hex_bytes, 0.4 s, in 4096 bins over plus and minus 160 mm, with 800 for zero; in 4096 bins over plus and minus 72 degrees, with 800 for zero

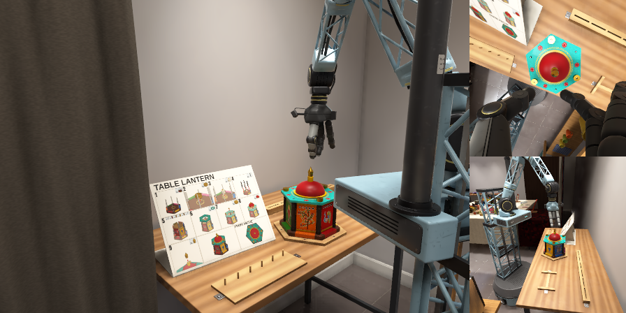R 301 249 1215, -3 100 -4, 50 5 86, 47, tips 0 -36 176, 30 123 159, 0 34 178, -30 121 160. Base. Camera 1377, 0 21 98, 100 2 0

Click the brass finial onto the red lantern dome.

74676D74D7DA8028028B18007B9801800800800800846801800800800800800800
